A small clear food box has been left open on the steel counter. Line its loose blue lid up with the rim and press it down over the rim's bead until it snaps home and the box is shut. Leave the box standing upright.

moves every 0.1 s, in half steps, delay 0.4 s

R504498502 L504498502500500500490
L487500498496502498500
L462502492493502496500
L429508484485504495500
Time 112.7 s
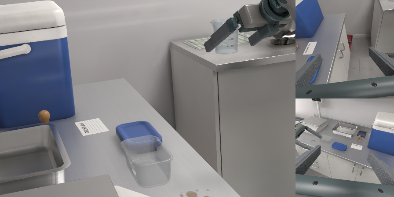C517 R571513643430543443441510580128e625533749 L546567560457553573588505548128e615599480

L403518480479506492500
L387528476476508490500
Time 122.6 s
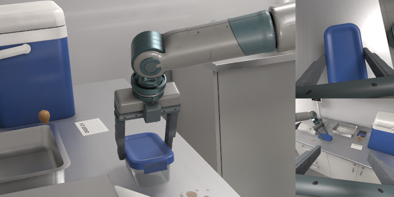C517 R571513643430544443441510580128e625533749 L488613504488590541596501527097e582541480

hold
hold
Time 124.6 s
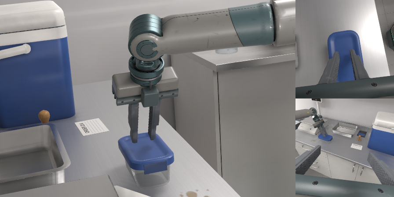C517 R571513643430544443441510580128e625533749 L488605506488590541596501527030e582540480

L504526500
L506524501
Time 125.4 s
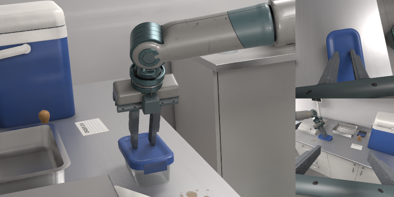C517 R571513643430543443441510580128e625533749 L488609506487590541596501527030e581539481

L507526499
L507504499
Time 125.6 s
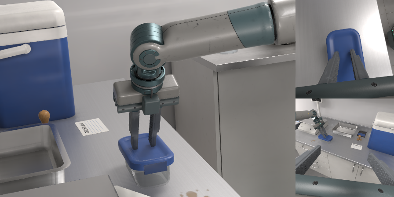C517 R571513643430543443441510580128e625533749 L488609506487590542596501527030e581539481

L507478499
L508450497e508510493
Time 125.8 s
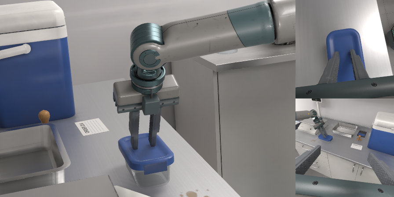C517 R571513643430543443441510580128e625534749 L488609506487590542596501527030e580538481

L508422497e507504495
L511398492
R509496505 L514390485499500502540
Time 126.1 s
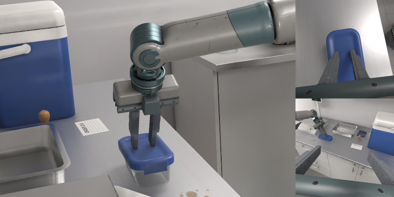C517 R571513643430543443441510580128e625534749 L488609506487590542596501527030e581539481

L514390476500500500540
L515394470500500500540
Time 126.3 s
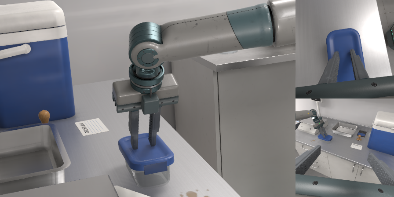C517 R570513643430544443442510580128e625534749 L488608505488590541596500527030e581540481

L515410470500500500540
L514428473500500500540
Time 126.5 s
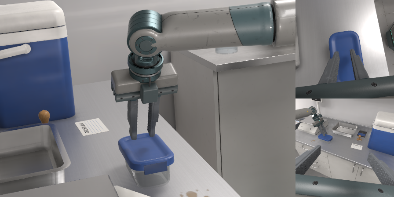C517 R571513643430544443441510580128e625533749 L488601505488590541596501527030e582541480

L513452484500500500526
L509472491
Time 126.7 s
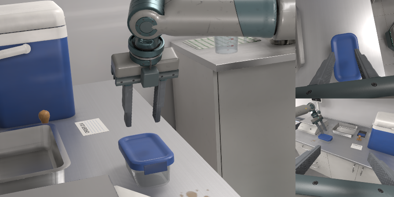C517 R571513643430543443441510580128e626533749 L489591503487590541596501527070e582538480

hold
hold
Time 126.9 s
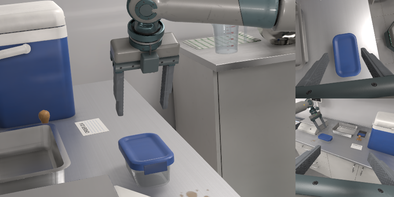C517 R571513643430544443441510580128e625533749 L490584500487590541596501527111e582536480

hold
hold
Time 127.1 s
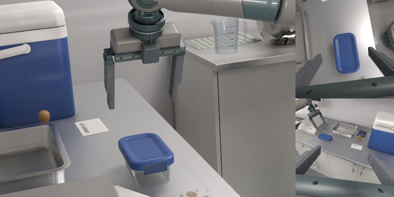C517 R571513643430544443441510580128e625533749 L490580499487590541596501527128e582534481

hold
hold
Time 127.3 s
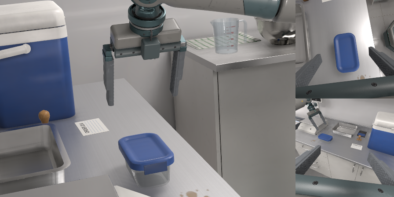C517 R571513643430544443441510580128e625533749 L490579499487590541596501527128e582534481

hold
hold
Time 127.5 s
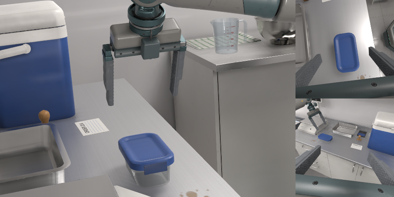C517 R571513643430544443441510580128e625533749 L490579498487590541596501527128e582534481

hold
hold
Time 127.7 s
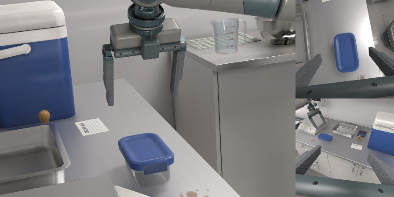C517 R571513643430544443441510580128e625533749 L490579498487590541596501527128e582534481

hold
hold
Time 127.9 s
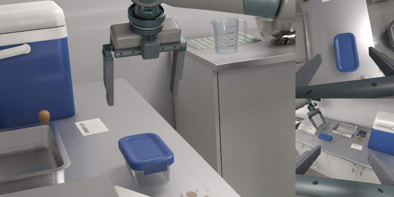C517 R571513643430544443441510580128e625533749 L490579498487590541596501527128e582534481

hold
hold
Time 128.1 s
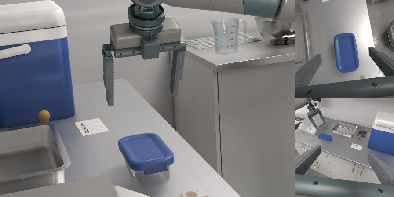C517 R571513643430544443441510580128e625533749 L490579498487590541596501527128e582534481

done
